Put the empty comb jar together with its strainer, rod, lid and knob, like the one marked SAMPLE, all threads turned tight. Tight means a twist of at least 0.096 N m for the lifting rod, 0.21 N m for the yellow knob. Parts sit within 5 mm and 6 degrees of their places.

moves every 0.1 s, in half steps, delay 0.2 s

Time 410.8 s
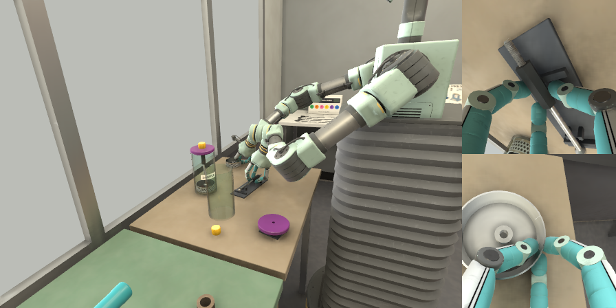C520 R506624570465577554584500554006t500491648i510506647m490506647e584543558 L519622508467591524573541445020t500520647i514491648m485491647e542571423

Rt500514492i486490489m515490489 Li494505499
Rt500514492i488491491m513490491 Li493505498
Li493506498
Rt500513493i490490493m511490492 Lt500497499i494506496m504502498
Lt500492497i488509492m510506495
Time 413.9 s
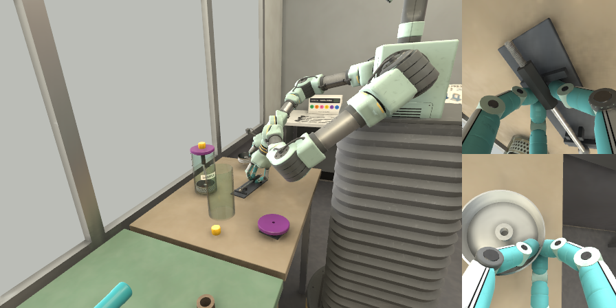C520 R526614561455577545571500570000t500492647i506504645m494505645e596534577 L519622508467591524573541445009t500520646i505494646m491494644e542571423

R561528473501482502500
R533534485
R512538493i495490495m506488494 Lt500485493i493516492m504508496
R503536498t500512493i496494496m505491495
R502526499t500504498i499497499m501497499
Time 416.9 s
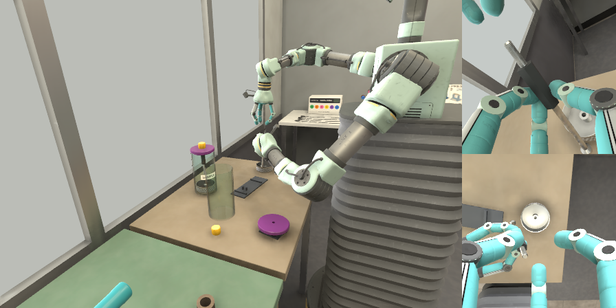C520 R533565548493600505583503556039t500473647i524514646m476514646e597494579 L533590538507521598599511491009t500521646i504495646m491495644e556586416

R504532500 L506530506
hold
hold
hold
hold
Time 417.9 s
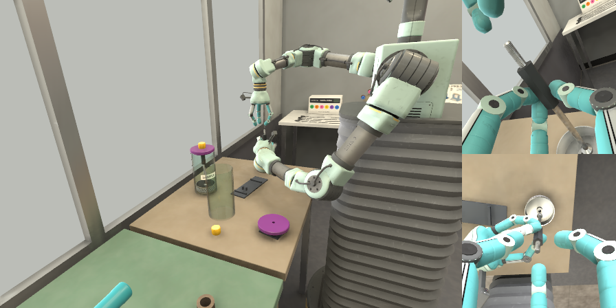C520 R532568547500600500586500552039t500473647i524514646m476514646e594496577 L535593543510500600600501490010t500521646i504495646m490495644e568593425

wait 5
L502502499
L502506499
L502508499
L503510498
L503512498
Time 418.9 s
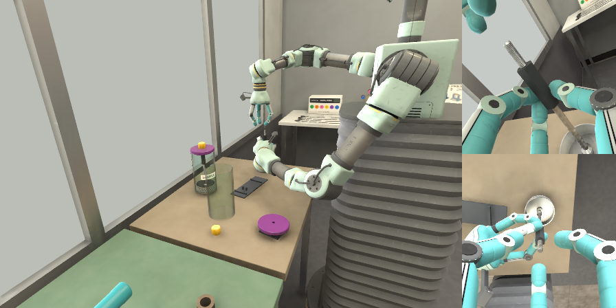C520 R532568547500600500586500552039t500473647i524514646m476514646e594496577 L535593544510501600599505490010t500521646i504495646m490495644e568592426

L502500499
hold
hold
hold
hold
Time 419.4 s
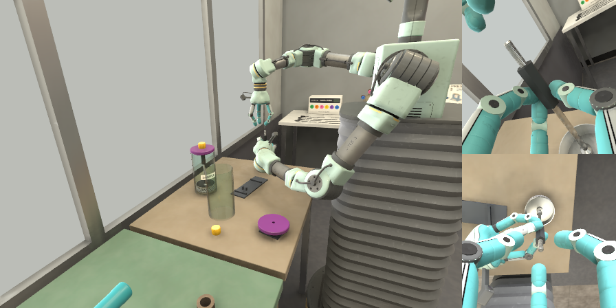C520 R532568547500600500586500552039t500473647i524514646m476514646e594496577 L535594544509501600599505490010t500521646i504495646m491495644e568592426

hold
L503498498
L503496498501500502500
L503494498
L502494499
hold
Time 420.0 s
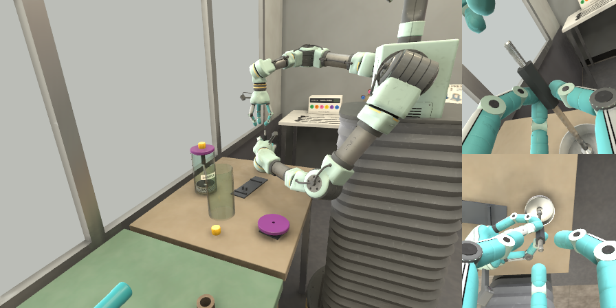C520 R532568547500600500586500552039t500473647i524514646m476514646e594496577 L535593544510501600599505490010t500521646i504495646m490495644e568592426

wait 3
L502502499
L502504499
L502506499503500501500
L502506499
L502508499
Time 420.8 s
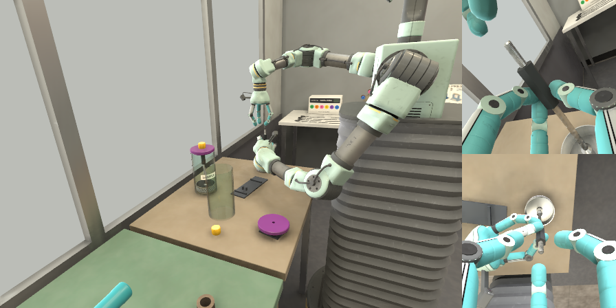C520 R532568547500600500586500552039t500473647i524514646m476514646e594496577 L535593544510501600599506490010t500521646i504495646m490495644e568592426

L502508499500500500500
L502510499
L501510497
L501510497
L501510497
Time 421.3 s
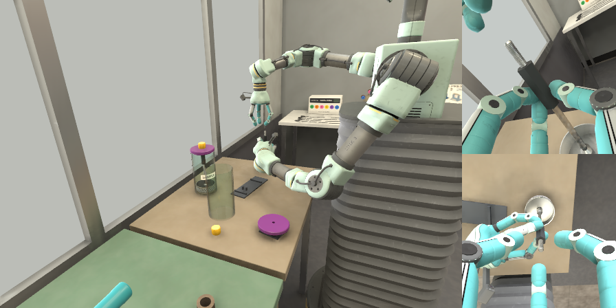C520 R532568547500600500586500552039t500473647i524514646m476514646e594496577 L535594544510500600599506490010t500521646i504495646m490495644e569593427

L502500499
hold
hold
hold
hold
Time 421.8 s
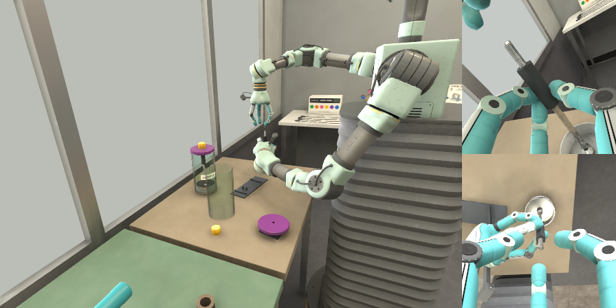C520 R532568547500600500586500552039t500473647i524514646m476514646e594496577 L535595544509500600599506491010t500521646i504495646m491495644e569593427

hold
L501496497
L501492497
L502488499
L502490499
hold
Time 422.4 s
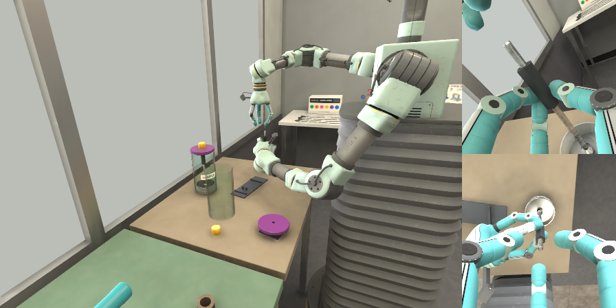C520 R532568547500600500586500552039t500473647i524514646m476514646e594496577 L535594544509500600599506491010t500521646i504495646m490495644e569593427

hold
hold
hold
hold
L503498498
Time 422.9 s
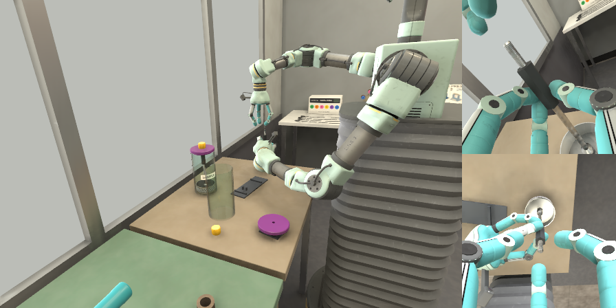C520 R532568547500600500586500552039t500473647i524514646m476514646e594496577 L535593544509500600599506491010t500521646i504495646m490495644e568593426

hold
hold
L501500497
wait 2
L502504499
L502510499
L502512499
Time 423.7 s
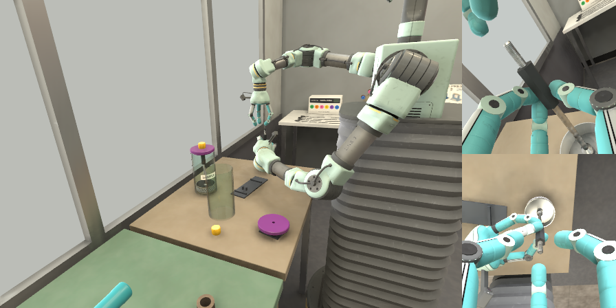C520 R532568547500600500586500552039t500473647i524514646m476514646e594496577 L535593544510500600599506491010t500521646i504495646m490495644e568593426

L502510499
hold
hold
hold
Lt500487494i494507496m503505498
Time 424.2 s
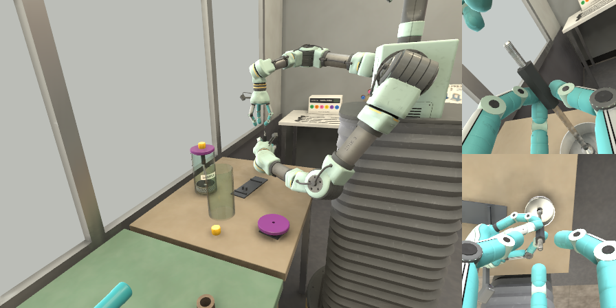C520 R532568547500600500586500552039t500473647i524514646m476514646e594496577 L535594544510500600599506490010t500521646i504495646m490495644e569593427

Lt500496498i499504498m501502499
Lt500501500i501500500m499500500
Lt500502500i502500500m498499500
Lt500503500i503499500m497499500
Lt500503500i504498500m496498500
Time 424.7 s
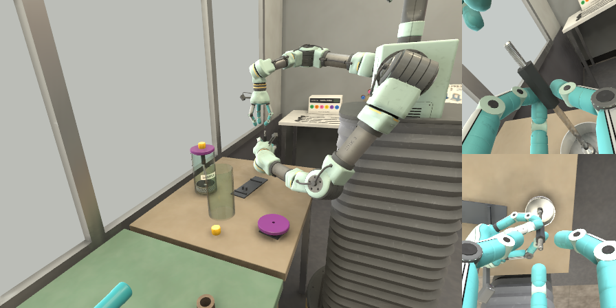C520 R532568547500600500586500552039t500473647i524514646m476514646e594496577 L535594544510500600599506491012t500523647i504494646m490495644e569593427

Lt500507500i517492500m491495501
Lt500505500i516494501m491494502
Lt500501500
Lt500496500m496497501
L501502495
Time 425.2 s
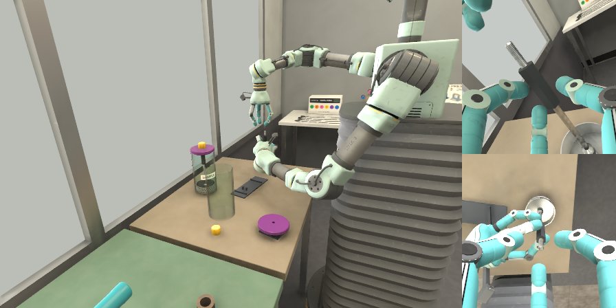C520 R532568547500600500586500552039t500473647i524514646m476514646e594496577 L535594544509500600599506491034t500530647i519488646m481489646e569593427

L501502474t500498500
R505502497500498500500t500503499i497498500m503498500 L497506451496500505500t500496500i497502500m503501501
R520514491500488500500t500504499i497498499m503498499 L494520439481506523500t500497499i496503498m503502499
R533528485500478500500t500508497i492495497m508495497 L492536440464514542500t500493497i490506496m508505497
R536548486500478500500t500501500i499500500m501500500 L490548452455524557500t500498499i498502499m502501499
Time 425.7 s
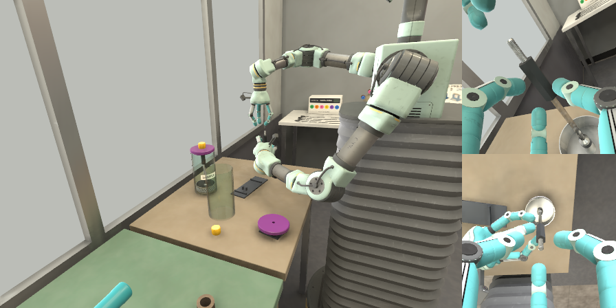C520 R532568547500600500585500552036t500474647i523513646m477513646e594496577 L534595540509502600599507490032t500524647i521488647m479488647e569593424

R524560490500484500500t500504499i494497498m506497498 L490556464451532562500t500495499i494503498m506503498
R514568496500492500500t500497502i502502502m498501502 L492558475451536559500t500501501i501499501m499500501
R506568499500494500500t500498501 L493556483456536551500t500497499i495503498m505503498
R503562498 L499544503471526533500t500503501i505498502m496498502
R502552499 L506534518485514518500
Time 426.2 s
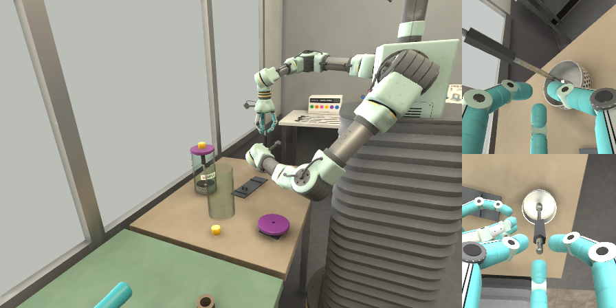C520 R537579545500600500578500562027t500478646i518511646m481511646e596503580 L533606531520539590585538465020t500520645i515491645m485491645e555584415

R502534499 L510520522
Lt500501501
L502502503500500500500
R502502496 L502500499
hold
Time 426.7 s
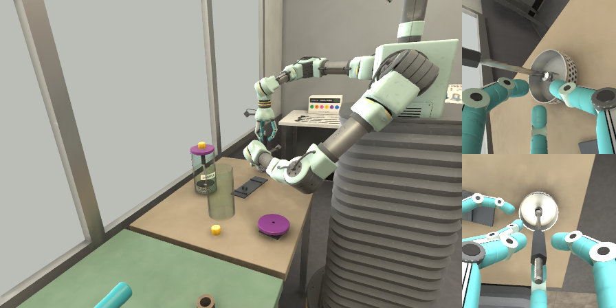C520 R537587545500600500577500563031t500476647i520512647m479512647e595510580 L533612533522550584577544453027t500522646i519490646m481489646e551581420

Rt500504500i496498500m504498500 L503502501
R503500498t500505500i495497500m505498500 L505512513
R506500499t500505500m505498500 L508526525
Rt500505500i495497500m505497500 L510536524
R506500499t500505500i495497500m505497500 L505538513
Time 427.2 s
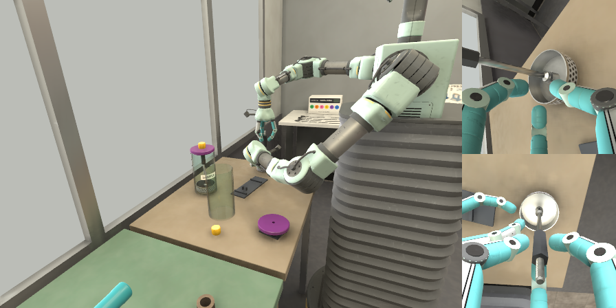C520 R537587545500600500578500563024t500480647i517510647m483510647e595510580 L533613534523550584577543453027t500522647i519490646m481489646e551581421

Rt500505500i495497500m505497500 L502526503
R503500498500504500500t500501500i499499500m505497500
R502502499500524500500i499499499m505497500e494490494
R500502500500552500500t500505498i493496496m505497497 Lt500503502m497501501
R500502500500590500500t500510496i487493493m508495494 L501512497t500504502
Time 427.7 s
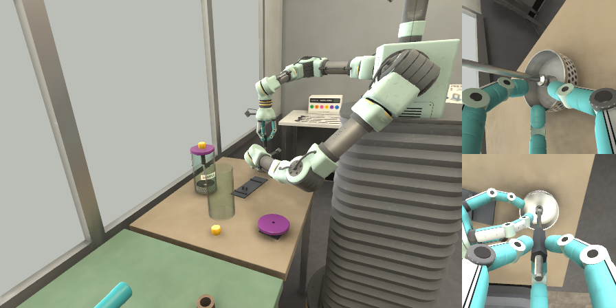C520 R538587545500600500578500562015t500484647i514508648m488507648e596510580 L534617537523549584577543454025t500519646i519490646m483488646e553582425

R500502500500618500500m508495494 Lt500505502
R502502499500634500500t500509496e492462486 Lm496501501
R502500499500640500500i488492494m509494495 Lt500506502m496502501
R502500499500640500500t500510495i487491493m511493494 Lt500506502
R502500499500642500500t500511495i486491492m512493493e487458478 Lt500507502m495502501
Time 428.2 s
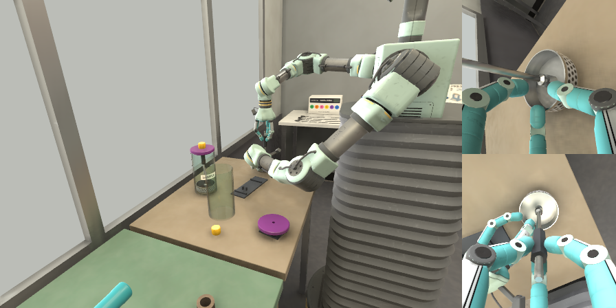C520 R538587545500600500600500494012t500485647i513508647m489506646e594505579 L534617537523549584577543454025t500519646i519490646m483488646e553582425

R502502499500642500500t500512494m513493492
R502502499500642500500e489470481 Lt500507502
R502502499500642500500i486490492e496490493 Lt500507502m495501501
R503500501500642500500 Lm494501501
R502502499500642500500e499500498 Lt500507503m494501502
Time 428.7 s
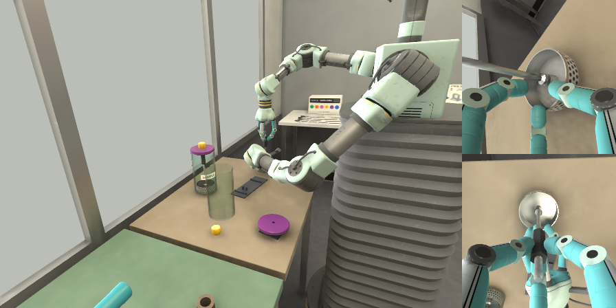C520 R538587545500600500545500411011t500486647i512508647m489506646e592496575 L534617537523549584577543454026t500521646i519490646m482489646e553582425

R502500499500642500500e500502500 Lt500508503
R502502499500642500500e501506502 Lm494501502
R503502501500642500500e500502500
R502502499500642500500e499502498
R502502499500642500500i487489491m514494492e499500498 Lt500508503m493501502
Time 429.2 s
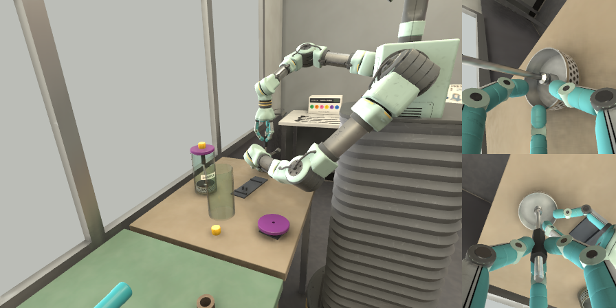C520 R538587545500600500445500417011t500486647i512508647m489506646e592496575 L534617537523549584577543454026t500521646i519490646m482489646e553582425

R502502499500642500500e499500498
R502502499500642500500e501504502
R502502499500642500500e500502500 Lt500508502
R502502499500642500500e499500498
R502502499500642500500e500502500 Lt500509502m493500501
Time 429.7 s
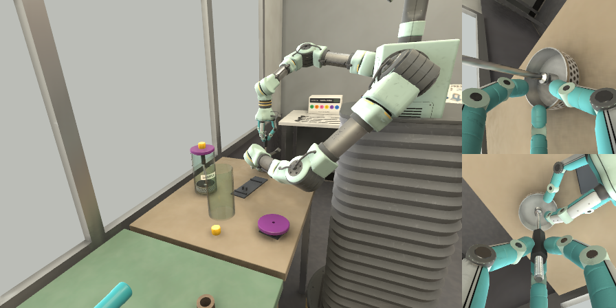C520 R538587545500600500400500506011t500486647i512508647m489506646e592495575 L534617537523549584577544454027t500521647i519490646m482489647e553582425

R502502499501642502500e498496497 Lm492500501
R502502499501642502500e499500498 Lt500509503
R502502499500638500500e500502500
R502502499500620500500i487488492
R502502499500596500500
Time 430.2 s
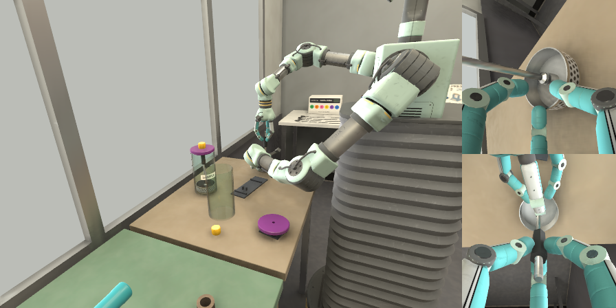C520 R538587545500600500455500589011t500486647i512508647m489506646e592495574 L534617537523549584577544454027t500522646i519490646m481489646e553582425

R502502499500560500500
Rt500508496i491491494m509496495 Lm493500502
hold
Lt500509503
hold
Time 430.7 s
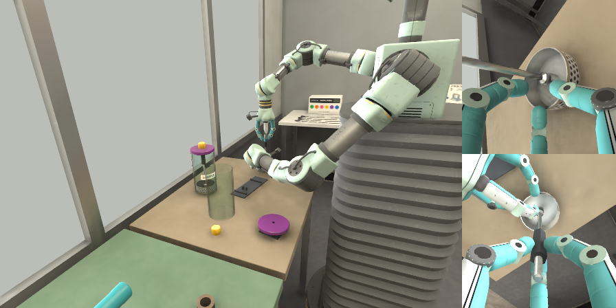C520 R538587545500600500508500600012t500485647i513507647m489506646e592493573 L534617537523549584577544454028t500522646i519490646m481489646e553582425

hold
Lm493500502
R500502500 Lm494500503
R500504500
hold
Lt500509503
Rt500510496i490490494m511496495
Rt500511495i489489493m512495494 L505516497497502499500
Rt500512494i488488492m513494493
R502504499500488500500t500506497i494494496m507497496
